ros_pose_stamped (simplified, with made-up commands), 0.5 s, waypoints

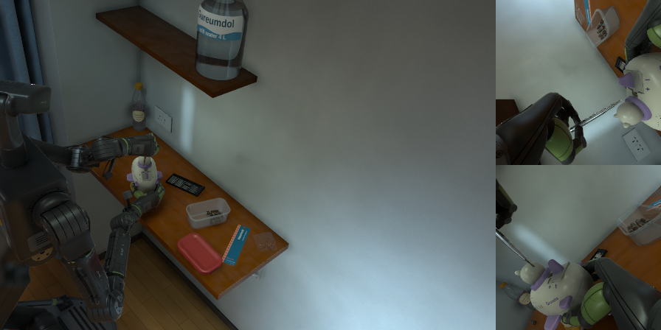R 460 17 80, 45 88 -11, 89 -46 -3, 73, tips 16 3 125, 21 92 126, 4 90 125, -12 85 121, -28 104 102. L 484 28 271, 73 63 -26, -63 77 10, 0, tips 18 -36 105, 19 -52 108, 6 -46 61, -10 -44 54, -22 -43 49. Base. Camera -286 -1063 1271, 61 49 -62, 71 -69 14
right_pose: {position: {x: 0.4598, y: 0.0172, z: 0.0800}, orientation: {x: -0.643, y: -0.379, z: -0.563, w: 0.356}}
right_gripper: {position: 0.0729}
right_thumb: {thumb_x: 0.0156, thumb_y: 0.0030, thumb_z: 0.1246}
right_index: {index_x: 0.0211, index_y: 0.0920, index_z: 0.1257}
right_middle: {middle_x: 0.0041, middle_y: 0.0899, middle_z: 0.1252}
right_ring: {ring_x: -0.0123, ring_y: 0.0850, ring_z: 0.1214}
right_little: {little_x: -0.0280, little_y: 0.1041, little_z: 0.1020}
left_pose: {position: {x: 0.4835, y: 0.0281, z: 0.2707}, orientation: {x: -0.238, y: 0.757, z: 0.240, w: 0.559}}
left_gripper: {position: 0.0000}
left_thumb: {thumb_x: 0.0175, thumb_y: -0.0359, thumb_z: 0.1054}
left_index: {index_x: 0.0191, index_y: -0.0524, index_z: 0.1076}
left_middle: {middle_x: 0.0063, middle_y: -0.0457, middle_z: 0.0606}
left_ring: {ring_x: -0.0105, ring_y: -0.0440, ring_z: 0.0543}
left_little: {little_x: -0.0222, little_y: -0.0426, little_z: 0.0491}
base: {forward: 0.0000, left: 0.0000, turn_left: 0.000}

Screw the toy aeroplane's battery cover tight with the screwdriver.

right_pose: {position: {x: 0.4602, y: 0.0170, z: 0.0796}, orientation: {x: -0.643, y: -0.378, z: -0.564, w: 0.356}}
right_gripper: {position: 0.0584}
right_thumb: {thumb_x: 0.0190, thumb_y: 0.0571, thumb_z: 0.1117}
right_index: {index_x: 0.0198, index_y: 0.0550, index_z: 0.1208}
right_middle: {middle_x: 0.0050, middle_y: 0.0701, middle_z: 0.1229}
right_little: {little_x: -0.0281, little_y: 0.1048, little_z: 0.1013}
left_pose: {position: {x: 0.4833, y: 0.0290, z: 0.2697}, orientation: {x: -0.238, y: 0.757, z: 0.240, w: 0.559}}
left_thumb: {thumb_x: 0.0193, thumb_y: -0.0476, thumb_z: 0.1014}
left_index: {index_x: 0.0230, index_y: -0.0359, index_z: 0.0937}
left_middle: {middle_x: 0.0063, middle_y: -0.0457, middle_z: 0.0616}
left_ring: {ring_x: -0.0105, ring_y: -0.0440, ring_z: 0.0553}
left_little: {little_x: -0.0221, little_y: -0.0434, little_z: 0.0498}
base: {forward: 0.0000, left: -0.0002, turn_left: 0.000}
